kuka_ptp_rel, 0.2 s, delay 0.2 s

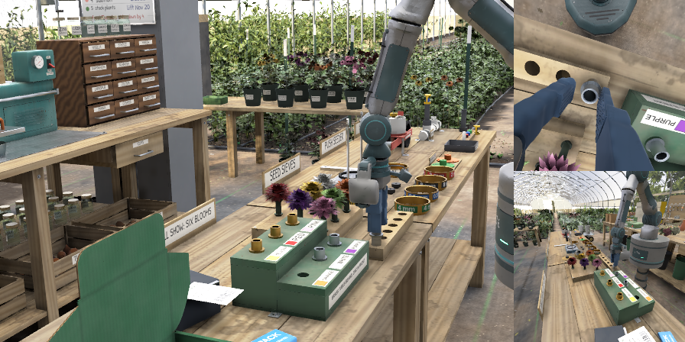R joints 6 40 124 0 16 16, 460 -48 82, -1 0 -100, 37 93 0, 36. Torso joints 271. Base. Camera 642 1566 613, 6 -97 -23, -100 -6 -3

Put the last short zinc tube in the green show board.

PTP_REL {A1 0.01, A2 -0.01, A3 -0.05, A4 0.06, A5 0.12, A6 0.17}
